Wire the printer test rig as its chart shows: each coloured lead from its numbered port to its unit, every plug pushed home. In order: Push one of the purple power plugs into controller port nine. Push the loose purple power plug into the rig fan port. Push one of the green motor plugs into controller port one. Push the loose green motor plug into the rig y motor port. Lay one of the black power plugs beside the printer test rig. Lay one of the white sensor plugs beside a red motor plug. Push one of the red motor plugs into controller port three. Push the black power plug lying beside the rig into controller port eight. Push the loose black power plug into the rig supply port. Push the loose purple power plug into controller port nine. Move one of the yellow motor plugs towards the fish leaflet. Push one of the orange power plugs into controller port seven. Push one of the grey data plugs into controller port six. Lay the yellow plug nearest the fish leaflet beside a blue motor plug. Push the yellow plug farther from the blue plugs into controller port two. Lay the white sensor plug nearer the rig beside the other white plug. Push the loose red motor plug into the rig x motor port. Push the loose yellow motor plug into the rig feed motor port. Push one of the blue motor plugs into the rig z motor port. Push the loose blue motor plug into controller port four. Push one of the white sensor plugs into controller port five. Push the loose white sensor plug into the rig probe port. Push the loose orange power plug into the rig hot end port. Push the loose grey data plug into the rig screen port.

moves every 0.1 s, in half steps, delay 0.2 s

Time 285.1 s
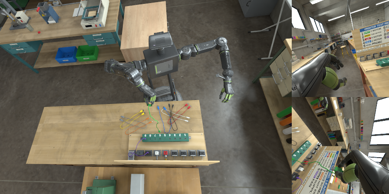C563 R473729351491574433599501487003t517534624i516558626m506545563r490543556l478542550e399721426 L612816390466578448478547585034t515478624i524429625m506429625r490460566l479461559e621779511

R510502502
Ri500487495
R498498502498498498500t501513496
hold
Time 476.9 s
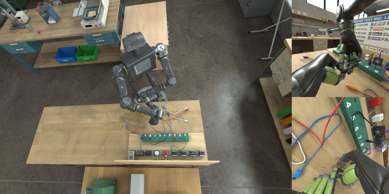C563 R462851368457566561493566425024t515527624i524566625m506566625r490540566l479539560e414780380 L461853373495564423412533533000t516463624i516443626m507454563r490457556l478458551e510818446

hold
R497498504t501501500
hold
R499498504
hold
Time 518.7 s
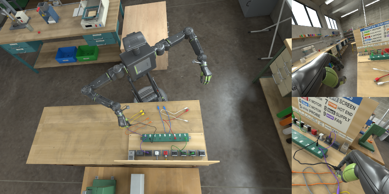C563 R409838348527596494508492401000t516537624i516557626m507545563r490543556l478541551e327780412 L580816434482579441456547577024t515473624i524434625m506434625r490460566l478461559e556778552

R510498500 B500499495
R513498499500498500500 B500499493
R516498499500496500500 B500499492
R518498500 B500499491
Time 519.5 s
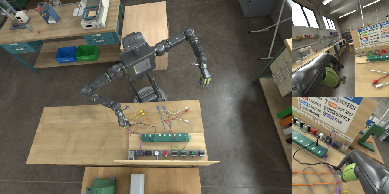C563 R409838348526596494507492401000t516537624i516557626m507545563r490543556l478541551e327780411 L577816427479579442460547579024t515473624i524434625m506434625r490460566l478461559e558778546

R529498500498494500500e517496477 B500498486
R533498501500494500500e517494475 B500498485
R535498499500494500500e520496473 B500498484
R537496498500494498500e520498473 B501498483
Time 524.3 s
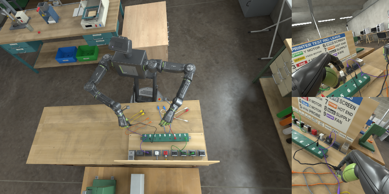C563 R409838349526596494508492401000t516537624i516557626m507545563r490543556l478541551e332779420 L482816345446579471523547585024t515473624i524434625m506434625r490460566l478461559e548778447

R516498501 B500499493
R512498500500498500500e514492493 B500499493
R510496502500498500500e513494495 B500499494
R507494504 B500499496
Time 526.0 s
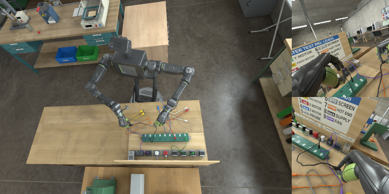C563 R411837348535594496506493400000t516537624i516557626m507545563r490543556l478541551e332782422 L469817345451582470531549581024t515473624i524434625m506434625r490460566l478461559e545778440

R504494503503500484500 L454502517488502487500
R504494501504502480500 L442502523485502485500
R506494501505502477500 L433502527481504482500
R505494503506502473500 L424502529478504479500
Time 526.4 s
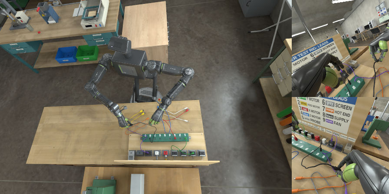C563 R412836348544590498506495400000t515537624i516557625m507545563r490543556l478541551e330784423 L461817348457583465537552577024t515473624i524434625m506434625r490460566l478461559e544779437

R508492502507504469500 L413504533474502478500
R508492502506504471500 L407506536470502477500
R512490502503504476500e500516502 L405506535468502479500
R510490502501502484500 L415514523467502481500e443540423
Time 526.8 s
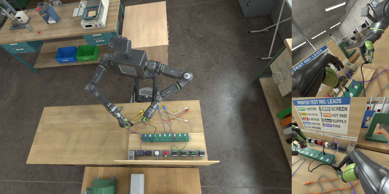C563 R415834348563577501502499400000t515537624i516557625m507545563r490543556l478541551e328791425 L443819354470581450548558566024t515473624i524434625m506434625r490460566l478461559e538784423

R505494503502500492500 L434528505467502483500
L455534491472500488500
R499498504 L472534486
L484522489
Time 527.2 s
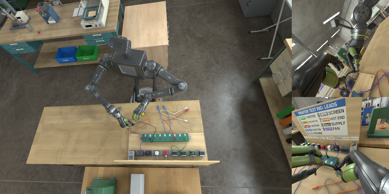C563 R417833348571571502501501400000t515537624i516557625m507545563r490543556l478541551e327791425 L427823356479571432557565550024t515473624i524434625m506434625r490460566l478461559e526794410

hold
hold
hold
hold
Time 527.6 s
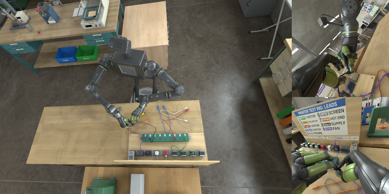C563 R417833348571571502501501400000t515537624i516557625m507545563r490543556l478541551e327791425 L425827354480569430558566548024t515473624i524434625m506434625r490460566l478461559e524796408

L495504497500502498500
L489510492
L488512491500502498500
L488512491502502498500
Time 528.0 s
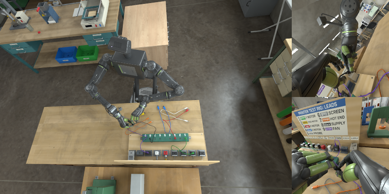C563 R417833348571571502501501400000t515537624i516557625m507545563r490543556l478541551e327791425 L424828353480569430559565548024t515473624i524434625m506434625r490460566l478461559e524796408

L489512494
L491508494
Rt502514496 L496504497
L498500502
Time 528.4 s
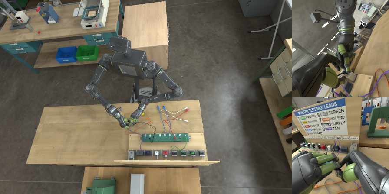C563 R417833348571571502501501400000t515537624i516557625m507545563r490543556l478541551e327791425 L422831350480570431560564548024t515473624i524434625m506434625r490460566l478461559e521798406

hold
hold
hold
Rt502515495
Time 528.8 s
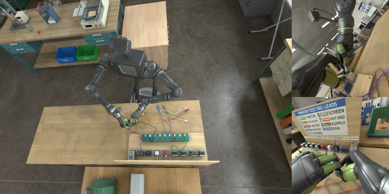C563 R417833348571571502501501400000t515536625i516557625m507545563r490543556l478541551e327791425 L422832350480570431560564548024t515473624i524434625m506434625r490460566l478461559e521798406

Lt500496500i500504500m500503500
L499496504498498500500t500495500i500505500m500505500
L501496506t500495500i500505500m500505500
L501498506498498502500t500495500i500506500m500505500
Lt500495500i500506500m500505500
Lt500495500i500506500m500505500
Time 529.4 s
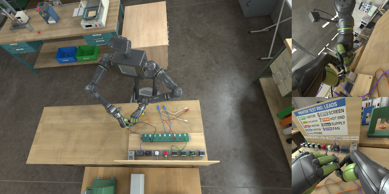C563 R417833348571571502501501400000t515536625i516557625m507545563r490543556l478541551e327791425 L422831351481569431559565548014t515468625i524439626m506439625r490460566l478461559e521798406

Lt500495500i500506500m500505500
Lt500500499i500501500m500505500
Li499500499m500505500
Lt500494498i499505498m500501499
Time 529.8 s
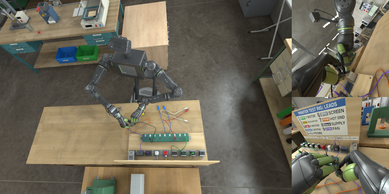C563 R417833348571571502501501400000t515536625i516557625m507545563r490543556l478541551e327791425 L422832351481569430558565548005t515465625i525444627m506446625r490460566l478461559e521799406

Lt501489498i499507498m500501498r500500498l501500499
Ri502487495 Lt501488497i499508498m500501498r500500497l501500497
hold
Lr500500497l501500497
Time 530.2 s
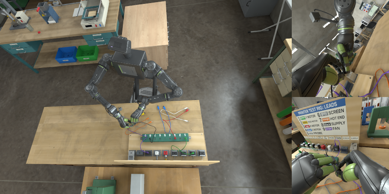C563 R417833348571571502501501400000t515536625i516557625m507545563r490543556l478541551e327791425 L422832351481569430558565548003t514463624i525445626m506446625r490460565l479461559e521799406

Rt502513495i502489496 Lr500500497
Rt501506498i501495498 Ll501499498
Rt500499500i500501500 Lt502490497m500503498r500500497l500500498
Rt500497500i500502500 Ll500500498
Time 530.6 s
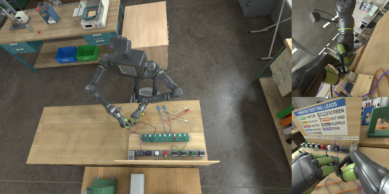C563 R417833348571571502501501400000t515536625i516557625m507545563r490543556l478541551e327791425 L422832351481569430558565548002t514463624i525445626m506446625r490460561l479461555e521799406

Rt500495500i499504500 Lr500499497l500500498
Rt500492500i499508500m500498503r500498503l500499503 Lt502489497m499504499l500499498
Rt500494500m500498505r500499503 Lr500499498
Rt500497500i500503500m500499508r500498506l501498506 L497496504r500499498l500499499
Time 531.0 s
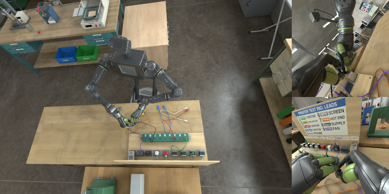C563 R417833348571571502501501400005t515532625i516561625m507545563r490543556l478541551e327791425 L422832351481569430558565548002t514463624i525446626m507446624r490459558l479461553e521799406

Rr500500504 Li497508497m500504498l500499499
Rm499500504r500500504l500500503
Rm499500502r500500502l500500502 Lt502488496r500498499l500499500
Rm500500502r500500502 Ll500499500
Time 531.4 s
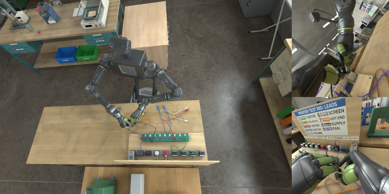C563 R417833348571571502502501400011t515528625i515566625m507543571r490541562l478539557e327791425 L422832351481569430558565548002t514462624i524446626m506446625r490458556l478459551e521799406

Rm500500502
Rt500497500i500503500m500501502r500500502l501500501 Lt503486496i498509497m499505498
Rt500494500i500506500r500499501 Lt503485495i498510497
Rr500499501 Lm500506497
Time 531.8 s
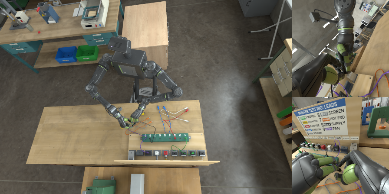C563 R417833348571571502501501400011t515528625i515566625m506543573r490541564l478539559e327791425 L422832351481569430558565548001t514462624i524445626m506446625r490457556l478458551e521799406

Lt503484494i498510496
hold
hold
hold
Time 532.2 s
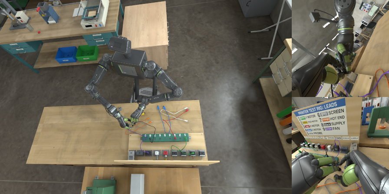C563 R417833348571571502501501400020t515522625i515571625m506544574r490540566l479539559e327791425 L422832351481569430558565548000t514462624i525447626m507446625r490457556l478458551e521799406

hold
hold
R495492503
R489486504
R475476503
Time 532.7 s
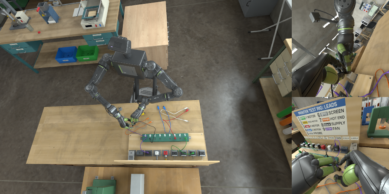C563 R417833348571571502501501400020t515522625i515572625m506544574r490540566l479539559e327791425 L422832351481569430558565548000t514462624i525447626m507446625r490457556l478458551e521799406

R460466504
R440460514495504503500 L490500488501500494500
R419462526491506506500 L480504467503500486500
R407472536488506508500e428480552 L469508444506500479500e454482458
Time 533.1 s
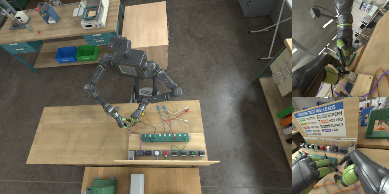C563 R412829348571571502501501400020t515522625i515572625m506544574r490540566l479539559e324789427 L422832351481569430558565548000t514462624i525447626m507446625r490457556l478458551e521799406

R406482542488506508500e430486561 L463512425508498473500e439476449
R407490544488508508500e433492566 L463510415508498471500e431472449
R407492544490508508500 L467508413508500471500e430464453
R407492546490506508500 L476504409507502469500
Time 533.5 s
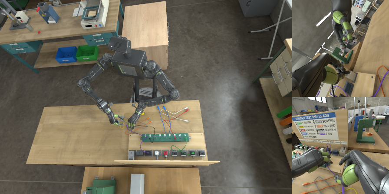C563 R393823354567574492496493400020t515522625i515572625m506544574r490540566l479539559e309785438 L416834339491574433567554551000t514462624i525448626m507446625r490457556l478458551e512796398

R409490546490506508500 L487500407505502468500
R409490546488508508500 L491496406504502470500
R409492546488508508500 L493494407504504470500
R409492544490508508500 L495492407504504470500e411454475
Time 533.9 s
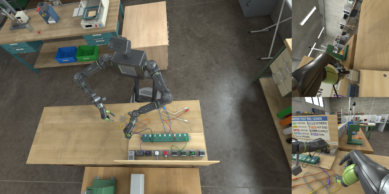C563 R373822363561577482491484402020t515522625i515572625m506544574r490540566l479539559e296784455 L411836319508577437578535552000t514462624i525448626m507446625r490457556l478458551e497788389

R409490544490508508500 L497494407502504470500
R409490544490508508500 L497510428502506470500
R409492544490508508500 L499534457502506472500
R409490542490508508500 L500540480500504480500
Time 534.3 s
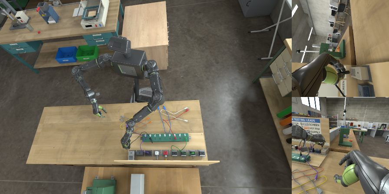C563 R352820372555579472486475404020t515522625i515572625m506544574r490540566l479539559e288783474 L410836299524575439585515551000t514461624i525448626m507446625r490457556l478458551e479779384

R411490543492508511500 L503536495
R411490543492510511500 L504520503
R411492543490510508500 L505508503
R411492545490510508500
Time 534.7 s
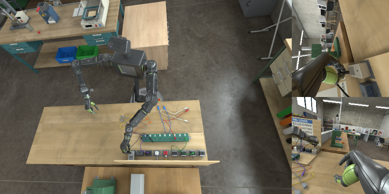C563 R331819381548580463482468407020t515522625i515572625m506544574r490540566l479539559e285781492 L410843292533572439588501548000t514461624i525448626m507446625r490457556l478458551e467782384

R409492542492508511500
R409492542492508511500
R409492542492510511500
R423492537492508509500
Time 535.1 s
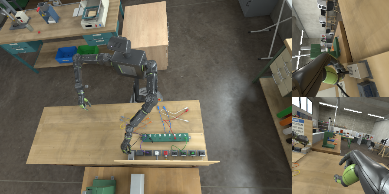C563 R311817390540580454478460411020t515522625i515572625m506544574r490540566l479539559e286780508 L410844292533572438587502548000t514461624i525448625m507446625r490457556l478458551e467783384

R443492529494506507500
R468494516497504504500
R491496506
hold
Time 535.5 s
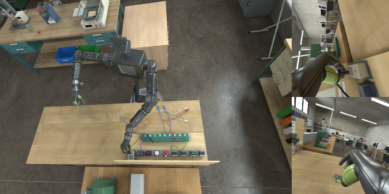C563 R293816397532579447475453415020t515522625i515572625m506544574r490540566l479539559e288779518 L410844292533572438587502548000t514461624i525448625m507446625r490457556l478458551e467783384

R504498501
hold
hold
hold
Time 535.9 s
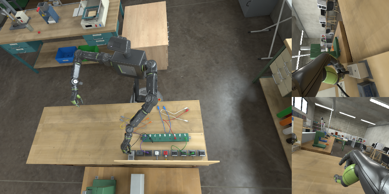C563 R292816397532579447475453415020t515522625i515572625m506544574r490540566l479539559e288779518 L410844292533572439587502548000t514461624i525448625m507446625r490457556l478458551e467783384

R504496501 L504496501
R506496499 L506496501
hold
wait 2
L506502501513500507500
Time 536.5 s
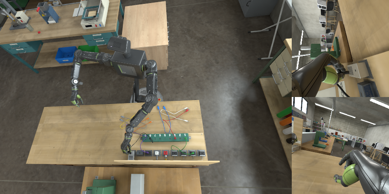C563 R292816397532579447475453415020t515522625i515572625m506544574r490540566l479539559e288779518 L410844292533572438587502548000t514461624i525448625m507446625r490457556l478458551e467783384

L508506500526500514500
L506506499531500519500
L506508501529502518500
L504504503518502512500
